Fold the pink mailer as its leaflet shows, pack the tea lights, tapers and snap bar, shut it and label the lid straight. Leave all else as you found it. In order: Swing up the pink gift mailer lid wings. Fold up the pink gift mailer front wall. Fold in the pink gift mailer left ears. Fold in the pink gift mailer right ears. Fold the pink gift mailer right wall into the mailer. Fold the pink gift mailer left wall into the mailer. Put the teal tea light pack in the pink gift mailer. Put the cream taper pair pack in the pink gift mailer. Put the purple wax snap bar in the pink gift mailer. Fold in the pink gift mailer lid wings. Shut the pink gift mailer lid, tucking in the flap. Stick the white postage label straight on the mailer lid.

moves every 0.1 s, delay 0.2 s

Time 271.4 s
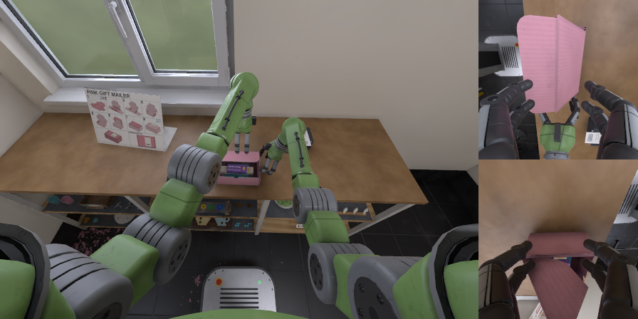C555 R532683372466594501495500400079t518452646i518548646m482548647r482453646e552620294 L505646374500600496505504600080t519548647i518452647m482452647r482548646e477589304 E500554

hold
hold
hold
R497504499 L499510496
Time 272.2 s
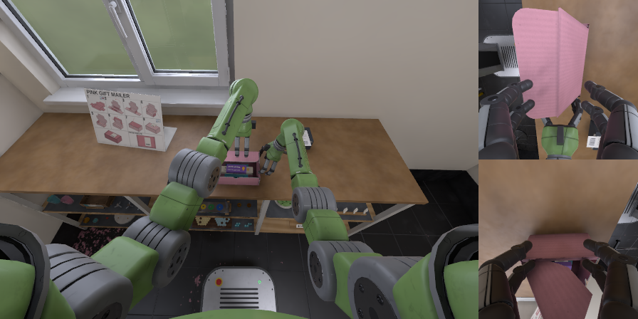C555 R531686373465594501495500400079t518452646i518548646m482549646r482453646e551621295 L505651372500600496505504600080t519548647i518452647m482452647r482548646e476592303 E500554

R496515497
R496516496r500497501 L498504500
Rm500496502r500496501 L498509500
Rm500495502r500495501 L498513497
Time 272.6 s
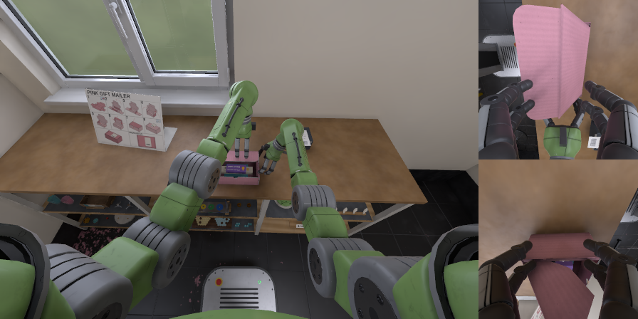C555 R530686375464593502495500400079t518452646i518548646m482551645r482455646e551620298 L505652373500600497505503600080t519548647i518452647m482452647r482548646e476593304 E500554

L499515494
Rm500494503r500494502 L499517492
Rm500493503r500493502 L499518493
Rm500492503 L498518496
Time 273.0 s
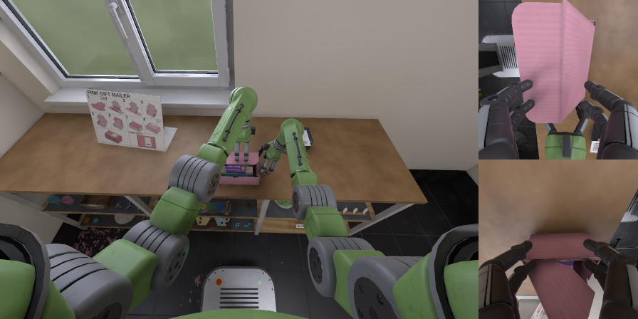C555 R530686375464593502495500400079t518452646i518548646m482551645r482455646e551620298 L504657371500600496505504600080t519548647i518452647m482452647r482548646e475596303 E500554

Rr500492501 L498519498
R496516496m500492503 L498519499
Rr500493501 L499519500
Rm500491502 L499519502i500501500
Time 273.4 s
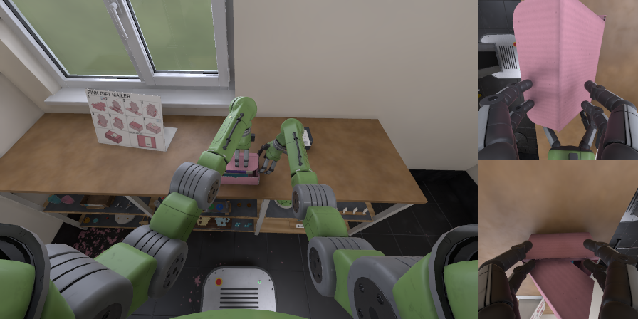C555 R530686375464593502495500400079t518452646i518548646m482550646r482453647e551620298 L504664369500600496504504600081t519548647i518451647m482452647r482548646e475601301 E500554

Rm500491502 L499519504501500499500
Rm500491502 L499519506504500499500i500502500
Rm500491502 L499518507507499499500m500502500
L499513505i500503500
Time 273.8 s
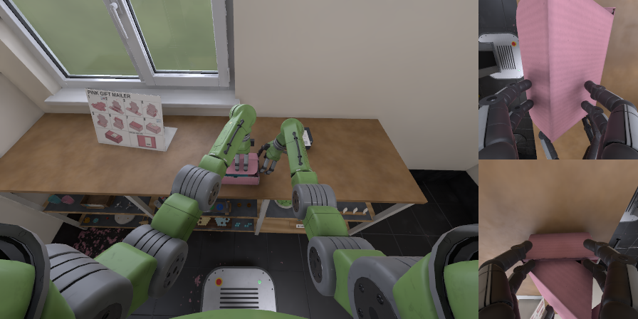C555 R530686375464593501495500400079t518452646i518548646m482550647r482452647e551620299 L504671370500600497505503600082t519548647i518450646m482451646r482548646e475604301 E500554

Rm500490502r500493500 L499505503503500500500m500503500
Li500505501m500504500
hold
Rm500490502 L499502503i500505501m500504501
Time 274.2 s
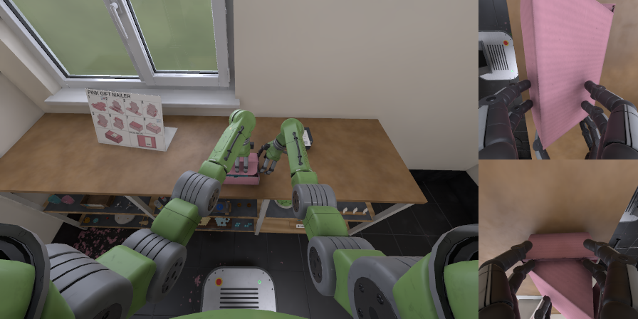C555 R530686375464593501495500400079t518452646i518548646m482549647r482452647e551620299 L504675371500600502504498600082t519548647i518450646m482450646r482548646e475608299 E500554

L498505504502499500500m500504501
L497509504504499499500i500505501m500504501
L497512503506499499500m500505500
L497513501508500500500i500505500
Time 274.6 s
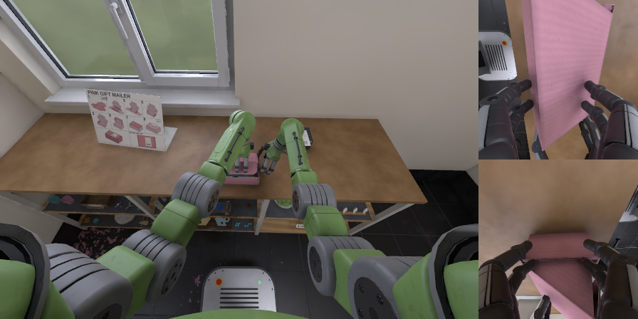C555 R530686375464593501495499400079t518452646i518548646m482549647r482452647e551620299 L504676371500600504504496600081t519548647i518451647m482451647r482548646e474608299 E500554

Rm500489501 L499512499511500500500
L499512497511500499500
L499510494508500499500
Rm500489502 L498509493502500500500t499498500
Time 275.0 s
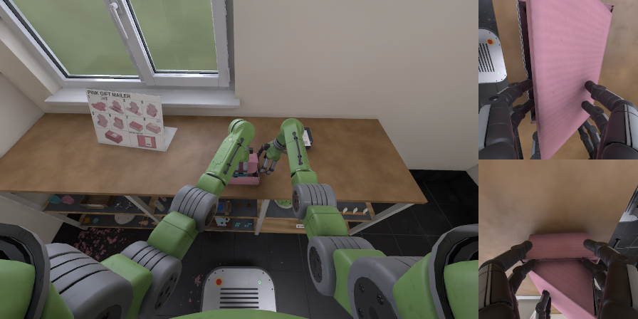C555 R530686375464593501495499400079t518452646i518548646m482549646r482452646e551620299 L504680371501599516503484599080t519549647i518453647m482453646r482549646e473615293 E500554

Rr500495501 L499508494496500501500t499496500i500502500m500501501
L499509495491500500500t500494500r500495501
L499508497492500500500t500493500i500502500r500494501
Rr500495501 Lt500492500i500502500m500502500r500493501
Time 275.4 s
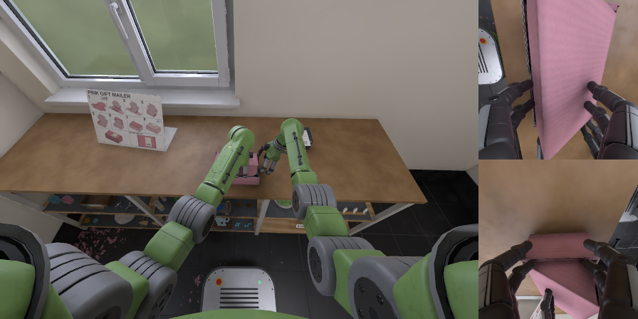C555 R530686375464593501495499400079t518452646i518548646m482549646r482451646e551620299 L504681369501598519503481598083t518553646i518453647m482453647r482552646e471619287 E500554

Lt500492500i500501500m500500499r500493501
Rm500488502 Lt500491500r500492501
L499504498497501500500t500491500i500499500r500491501
Rm500487502 L499496498495501500500t500490500m500499500r500491501
L498488499493500500500r500490501
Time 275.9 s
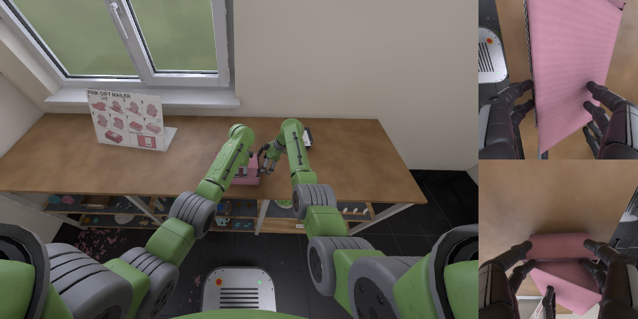C555 R530686375464593501495500400079t518452646i518548646m482549646r482452647e551620299 L504682368501599515503485599081t518551646i518454647m482453646r482551646e472617289 E500554

L499481500492500500500t500492500i500499500
L499478503492500500500t500498501i500499500r500498500
Rm500486501 L499477506493500500500t500505500r500504499
L499481509494500500500t500506500r500505499
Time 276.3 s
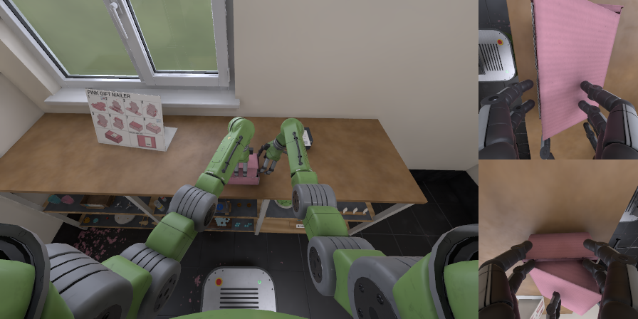C555 R530686375464593501495499400079t518452646i518548646m482549647r482452647e551620299 L504676367501600507503493600072t518541646i518453647m482453647r482542647e472613292 E500554

L500489515496500500500t500505500
L499498519r500502500
L499509516
L499518510r500501500
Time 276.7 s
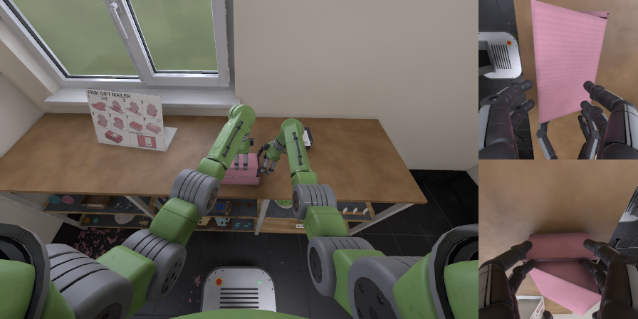C555 R530686375464593501495500400079t518452646i518548646m482549646r482451647e551620299 L504669371500600500503500600079t519547647i518453647m482453647r482547646e474605299 E500554

Rr500495500 L499523505500500500500
Rm500486501 L499525503
Rm500486502 L499527503i500506500m500506500
L499526504i500508501m500508501
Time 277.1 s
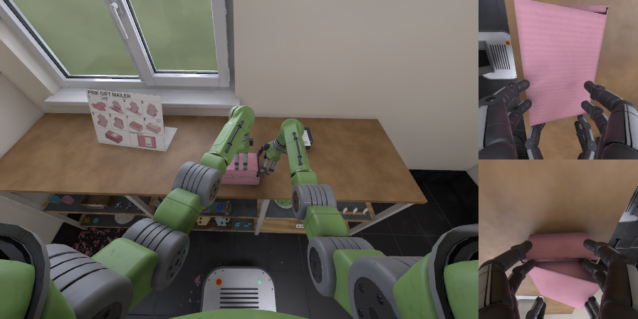C555 R530686375464593501495500400079t518452646i518548646m482548646r482451646e551620299 L504675374500600499503501600085t519548647i518447646m482447646r482548647e475604305 E500554

Rm500487502r500497501 L499519504i500509501m500509501
L499513504i500511501m500511501
L500510504i500512501m500512501
Rr500500501 L500507503i500511500m500511500
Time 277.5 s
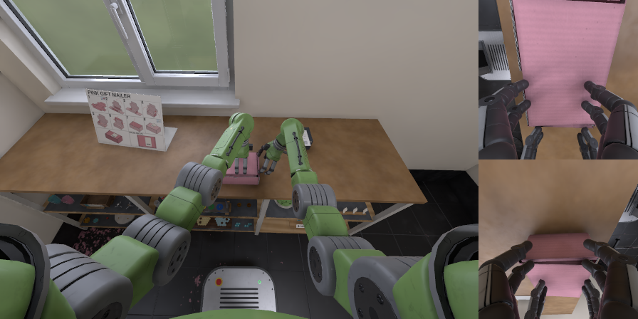C555 R530686375464593501495499400079t518452646i518548646m482546646r482449646e551620299 L503683374500600498503502600084t519548647i518448646m482448646r482548647e476606306 E500554

Rm500491502 Li500512500m500512500
Rm500492502r500503501 Li500513500m500513500
Rm500493502 Li500513500r500500501
Rm500494502r500505500 Lm500513500
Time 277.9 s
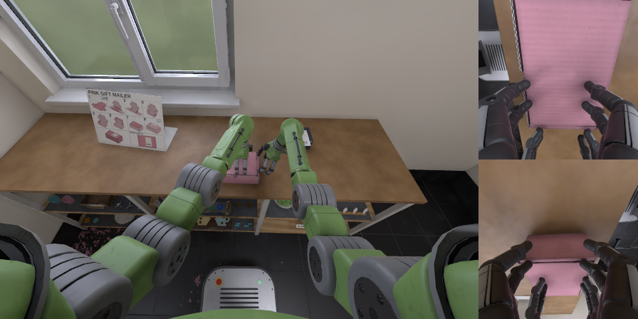C555 R530686376464593501495499400079t518452646i518548646m482544646r482447647e551620299 L504684375500600499504501600083t519548647i518448646m482448646r482548646e476607306 E500554

Rm500495502r500506500 Li500514500m500514500
Rm500496502r500507500 Li500515500m500515500
R497512497t500502500i500497500m500493501r500504500 L500503504
R501496493500504497500t500508500i500491500m500490500r500508500 L500487504i500516500m500516500
R506478487499509495500t500511500i500488500m500488500r500513500 L500471504i500516500m500516500r500499501
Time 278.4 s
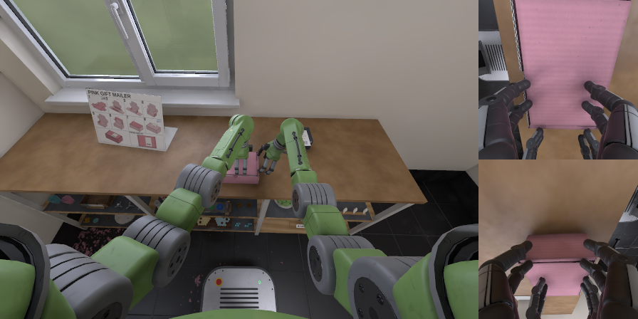C555 R530686376464593501496499400079t518452646i518548646m482544647r482448646e551620300 L504684374500600500504500600083t519548647i518449646m482449646r482548646e476608305 E500554

R517470475498519493500t500510500i500488500m500488499r500513500 L500471501i500505500m500505500
R528475461497528491500t500511500i500488500m500488500r500512500 L500486495i500492500m500493500r500499500
R534483453497533491500t500511500i500488500m500495500r500512500 Li500489500m500490500
R535486455497535491500t500511500i500490500m500495500r500512500 Lm500491500
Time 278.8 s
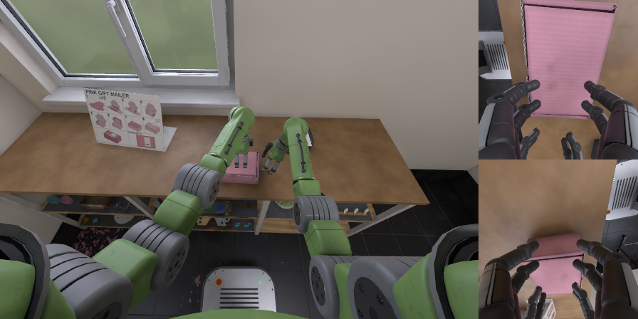C555 R535679365471596504476497403055t518464646i518535647m482530646r482461646e551621287 L504676373501600499503500600069t519548647i518463646m482462647r482548647e475605300 E500554

R535489457497536492500t500505500i500495500m500497500r500511500
R535490459498536492500t500504500i500497500r500504500 Li500498500
R534489460499535492500r500504500e500504459
R532489461500533493500t500505499i500492498m500493498r500506499
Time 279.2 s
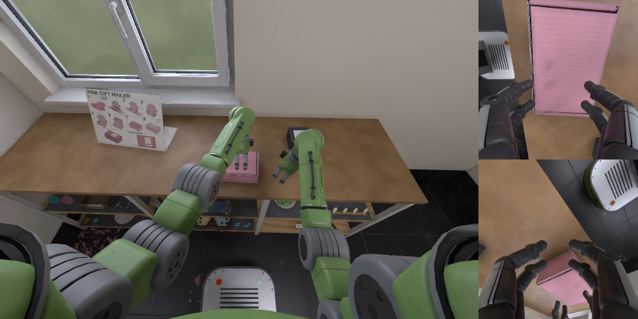C555 R550673350487598513432501426033t518475646i518525647m482524646r482474646e552625269 L504675374500600500503500600079t519548647i518453646m482453647r482548647e475605302 E500554

R521492473500522496500t500501500i500499500m500499500r500501500
R508496488500509498500t500499500r500500501
Rm500503501r500499501
hold
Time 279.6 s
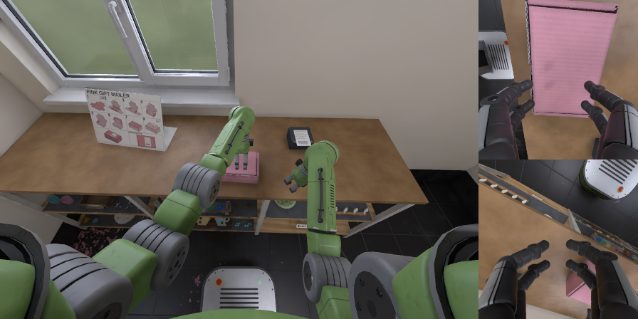C555 R561669337499599516410506456026t518478646i518521646m482521646r482477646e552626253 L504675374500600500503500600079t519548647i518452647m482452647r482548647e475605302 E500554

hold
hold
L499498497
hold
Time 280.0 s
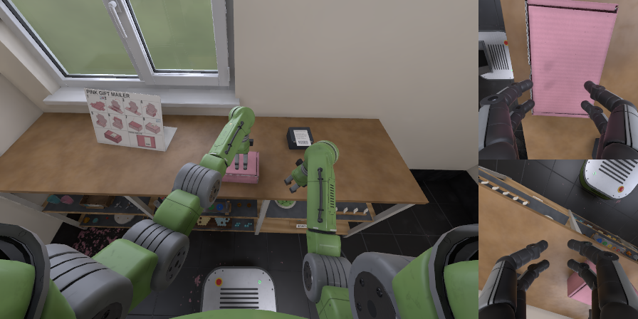C555 R561669337500599515410507456029t518477646i518522646m482523647r482477647e552626253 L504676373500600500503500600079t519548647i518452647m482452647r482548647e475605302 E500554

L499499497
hold
R500500499
hold
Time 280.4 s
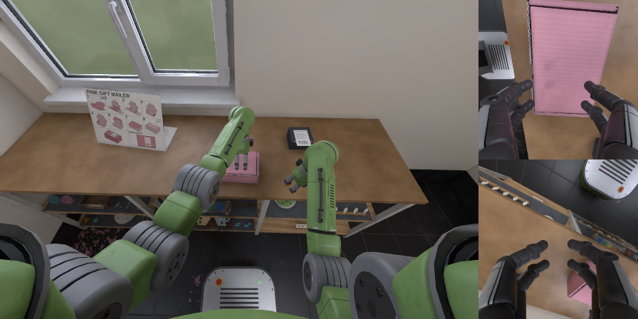C555 R561669337500599515410507456029t518477646i518522646m482523647r482477647e552626253 L504675373500600500503500600079t519548647i518452647m482452647r482548647e475605302 E500554

B499496499
B498485497
B497471494
B496461491
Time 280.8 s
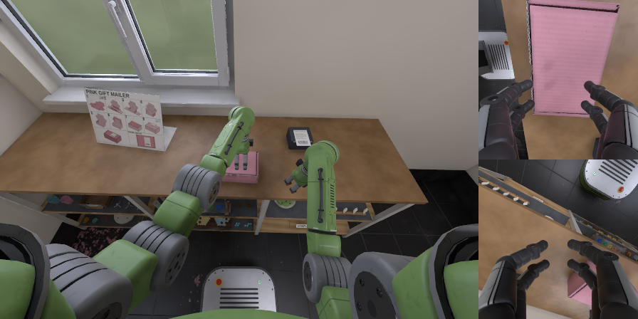C555 R562669337500599515410507456029t518477646i518522646m482523647r482477647e552626252 L504675373501600500503500600079t519548647i518452647m482452647r482548647e476605301 E500554

B495459490
B496464492
B498477495
hold
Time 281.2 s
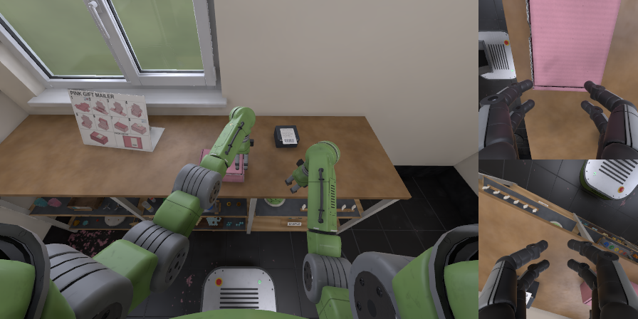C555 R561669337500599515410507457029t518477646i518522646m482523647r482477647e549626253 L504675373500600500503500600079t519548647i518452647m482452647r482548647e472605301 E500554

hold
hold
hold
hold
